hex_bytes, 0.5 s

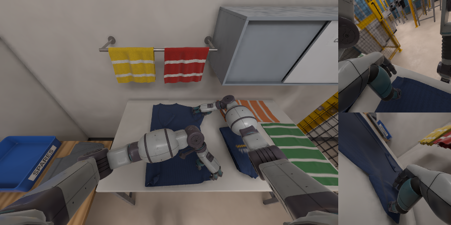R 249 730 690, -26 90 36, -96 -28 -1, 53, tips 21 21 153, 30 94 154, 6 95 154. L 201 703 226, 2 100 -2, -81 3 58, 53, tips 21 -22 153, 30 -95 155, 6 -95 154. Base. Head 0 46. Camera 764, 0 72 69, 100 0 0

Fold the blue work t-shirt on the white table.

721772795901837628A017F48257FF7FF7E98038007E57FC79D79C8E27ED8139889917FA81D8037F980E7FF7FE816800800800800800800
